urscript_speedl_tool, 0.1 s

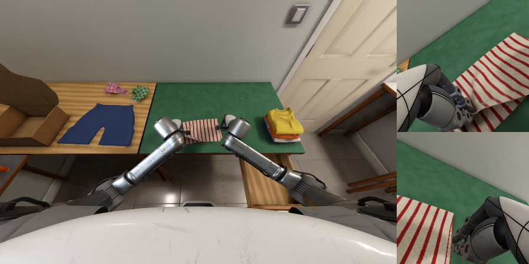R 145 644 457, -15 98 11, 16 -9 98, 0, tips 18 46 133, 26 57 136, 6 53 135, -11 55 131. L -100 635 403, 7 100 -5, -1 -5 -100, 0, tips 17 -42 135, 26 -54 136, 7 -53 136, -11 -52 131. Base. Head 0 56. Camera 1498, 0 83 56, 100 0 0

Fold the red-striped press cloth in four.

speedl(in_tool([0.000, 0.000, 0.000, 0.00, 0.00, 0.00]), a=5) # right
rq_move(254) # right
set_thumb([0.000, 0.000, 0.000]) # right
set_index([0.000, 0.000, 0.000]) # right
set_middle([0.000, 0.000, 0.000]) # right
set_ring([0.000, 0.000, 0.000]) # right
speedl(in_tool([0.001, 0.001, 0.004, -0.21, 0.35, 0.08]), a=5) # left
rq_move(255) # left
set_thumb([0.000, 0.000, 0.000]) # left
set_index([0.000, 0.000, 0.000]) # left
set_middle([0.000, 0.000, 0.000]) # left
set_ring([0.000, 0.000, 0.000]) # left
set_base([0.000, 0.000, 0.00])
set_head([0.00, 0.00])
